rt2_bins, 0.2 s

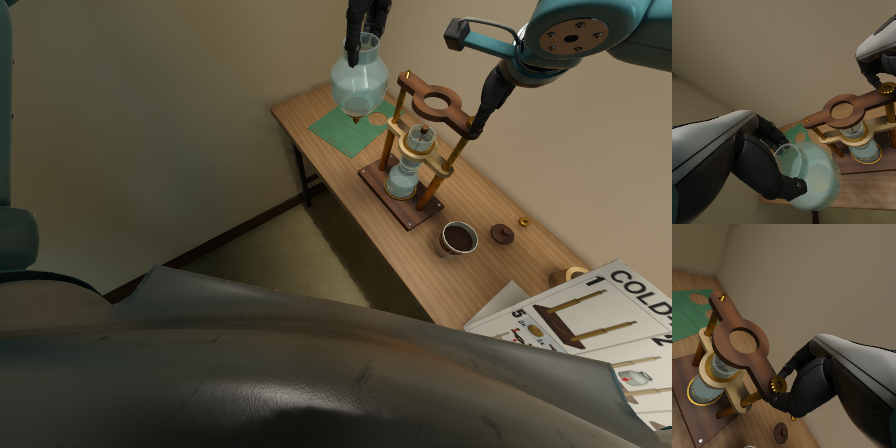R 497 -161 1081, 0 0 -100, 92 -40 0, 11, tips 12 29 124, 16 64 125, 6 44 63. L 523 49 1162, 0 0 -100, -96 29 0, 49, tips 15 -12 125, 21 -76 125, 4 -77 125. Base. Camera 126 12 1350, 43 9 -90, 20 -98 0

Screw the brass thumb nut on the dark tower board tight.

0 128 128 128 127 128 119 255 129 129 127 128 128 128 128 128 128 128 128 128 128 128 128 165 128 128 128 128 128 128 128 128 128 128 128 128
